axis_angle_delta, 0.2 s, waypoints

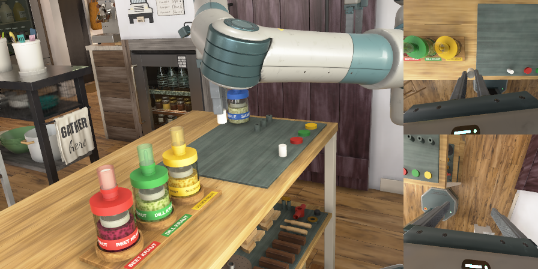R 348 -465 278, 0 0 -100, 0 -100 0, 128. L 492 330 234, 0 -1 -100, 14 -99 1, 22. Base. Camera -35 1207 532, 53 -78 -34, -84 -53 -10

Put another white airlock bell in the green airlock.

right position: 0.0 0.0 0.0; rotation: -0.95 0.30 -0.04 0.1
left position: 2.5 7.1 2.3; rotation: 0.88 -0.46 0.12 0.7; gripper: 1.4
base: 0.0 0.0 0.0
